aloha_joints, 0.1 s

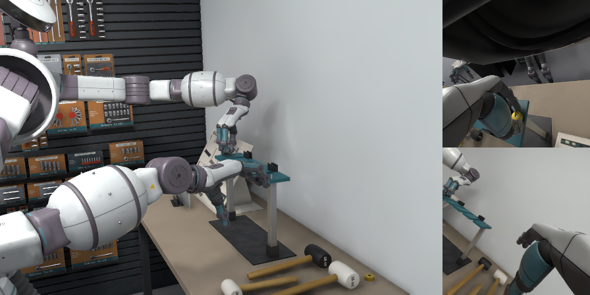R joints -16 57 29 130 52 -28 12, 563 -423 301, 55 15 -82, 79 21 57, 119, tips 21 -14 152, 30 130 154, 6 130 155. L joints 99 29 -80 60 115 -105 -110, 770 177 293, 0 0 -100, 81 59 0, 22, tips 22 -36 153, 30 -80 155, 5 -77 154. Torso joints 512. Base. Camera 114 -1455 693, 35 91 -22, 93 -37 -4
[1.731, 0.513, -1.405, 1.042, 2.010, -1.825, -1.917, 0.19, 0.022, -0.036, 0.153, 0.030, -0.080, 0.155, 0.005, -0.077, 0.154, -0.286, 1.000, 0.500, 2.271, 0.904, -0.483, 0.206, 1.00, 0.021, -0.014, 0.152, 0.030, 0.130, 0.154, 0.006, 0.130, 0.155, 0.512, 0.000, 0.000, 0.000]

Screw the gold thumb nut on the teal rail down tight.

[1.732, 0.511, -1.406, 1.042, 2.009, -1.826, -1.915, 0.30, 0.022, -0.029, 0.153, 0.030, -0.086, 0.155, 0.005, -0.084, 0.155, -0.286, 1.000, 0.500, 2.270, 0.904, -0.483, 0.206, 1.00, 0.021, -0.014, 0.152, 0.030, 0.130, 0.154, 0.006, 0.130, 0.155, 0.512, 0.000, 0.000, 0.000]
